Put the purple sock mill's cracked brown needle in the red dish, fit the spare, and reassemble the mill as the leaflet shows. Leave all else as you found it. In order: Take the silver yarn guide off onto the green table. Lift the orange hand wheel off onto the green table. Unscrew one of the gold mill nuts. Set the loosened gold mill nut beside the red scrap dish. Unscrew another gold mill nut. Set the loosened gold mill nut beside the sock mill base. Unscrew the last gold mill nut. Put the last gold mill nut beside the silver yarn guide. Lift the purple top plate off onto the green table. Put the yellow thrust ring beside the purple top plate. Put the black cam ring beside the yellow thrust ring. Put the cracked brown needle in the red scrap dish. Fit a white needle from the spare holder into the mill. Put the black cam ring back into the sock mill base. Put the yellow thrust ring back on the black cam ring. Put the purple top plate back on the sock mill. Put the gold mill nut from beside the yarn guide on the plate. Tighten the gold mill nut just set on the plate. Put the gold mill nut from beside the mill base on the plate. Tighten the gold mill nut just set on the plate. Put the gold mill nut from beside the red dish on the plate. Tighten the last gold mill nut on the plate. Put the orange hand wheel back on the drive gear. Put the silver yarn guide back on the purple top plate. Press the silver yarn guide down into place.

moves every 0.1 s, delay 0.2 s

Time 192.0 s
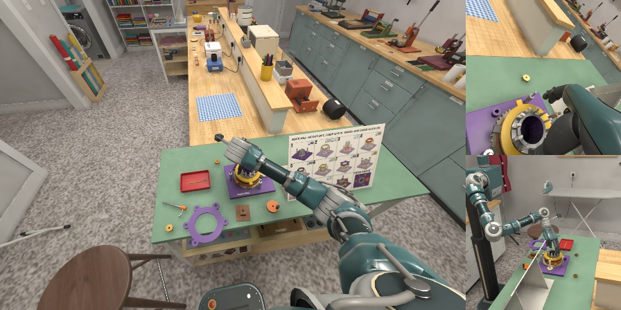C550 R520653364498600502566500575096t515487623i524606624m507607625r490540570l479539561e572613295 E490550

Rr500500498e483523483
Rr500500499e478525480
R500499499e475524480
Re473522480
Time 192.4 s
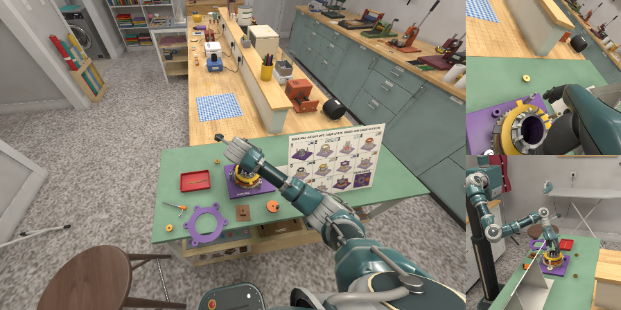C550 R520652364498600503566500576096t515487623i524606624m507607625r490540567l479539560e569618291 E490550

Re471520480
R500499499e469518481
R500493498501498498500t500505501i500490501m500494500e475513486
R499480497500494497500t500511501i500485501m500489500e489503498
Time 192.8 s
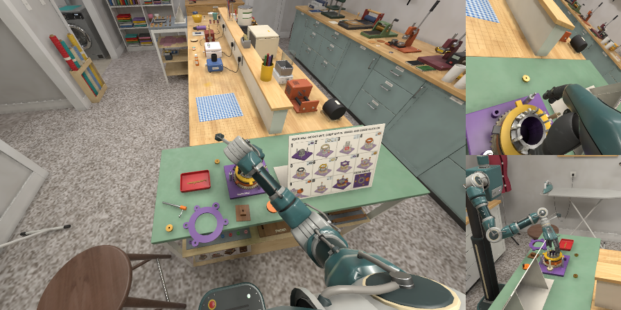C550 R520652364497600502565500576096t515487623i524606624m507607625r490540566l479539560e555629281 E490550

R497462495499487494500t500511501i500485501m500487500
R493444490498477490500t500513500i500487500m500487500
R489439483497470485500t500513500i500487500m500487500
R486446477495468482500t500513500i500488500m500488500
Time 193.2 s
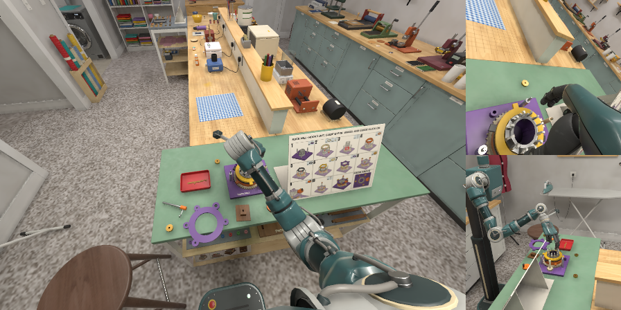C550 R519639362505600501551497586075t515500624i524588625m506592625r490540566l479539560e554628283 E490550

R485457475494468479500t500513500i500488500m500488500e498488518
R485467475494471479500t500511500i500488500m500488500e465507497
R486477475495475479500t500510500i500488500m500488500e447519480
R487483474495478480500t500509500i500495500m500488500e447518475
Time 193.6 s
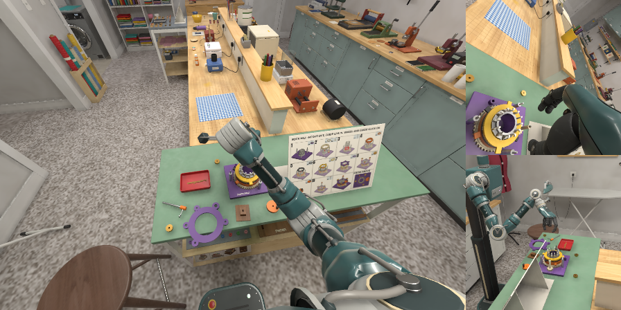C550 R516621355527596502513495599047t515514624i524574625m506579625r490540566l479539560e556623289 E490550

R486486472496476476500t500510500i500496500m500495500e460512477
R484488466497471470500t500508500i500498500m500495500e472511477
R481492460498468464500t500503500m500497500e489511477
R480496457500468462500t500502500i500498500m500498500e506510481
